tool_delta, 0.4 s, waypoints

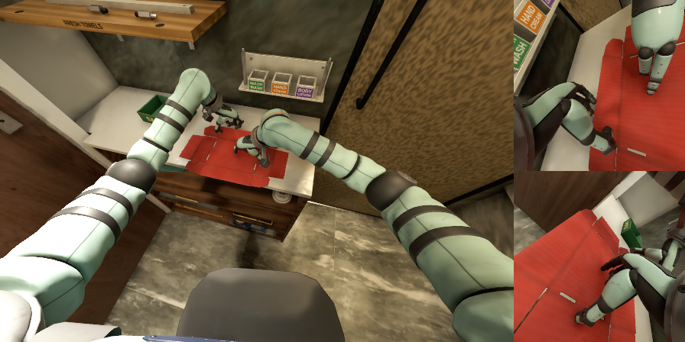R -38 473 366, 6 99 12, -90 0 43, 59, tips 13 -9 102, 13 88 104, 5 37 63. L -109 452 466, -17 98 -10, -85 -20 -49, 32, tips 13 -9 91, 13 -70 91, 5 -37 63. Base. Camera 1284, -1 84 54, 100 1 0

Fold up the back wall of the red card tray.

R499498511503500501485t501503500i499485503m500500500 L501501506499500501485t500500500i502511498m500500500 B500500500
